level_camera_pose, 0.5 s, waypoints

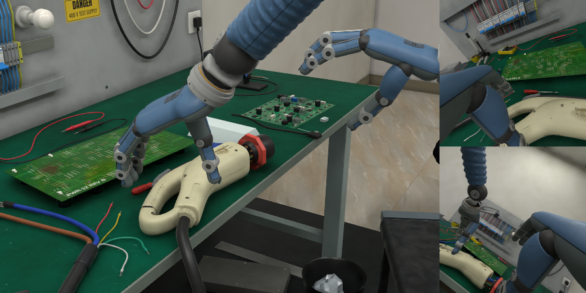R 237 363 1148, -69 67 26, -64 -74 22, 130, tips 27 -3 198, 37 153 200, 7 153 200, -22 154 194. L -105 499 1060, 2 99 14, 98 1 -19, 145, tips 27 10 198, 37 -160 200, 7 -161 200, -22 -162 194. Camera 600, -1 39 92, 100 2 0
R559591537431567526436426522130t500500500i500500500m500500500r500500500 L474625515502599514598501481145t500500500i500500500m500500500r500500500

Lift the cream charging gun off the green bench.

R559591537431568526436426523130m500499500 L474638515502599513598501480132t500486502i499507501m500507500r500504500
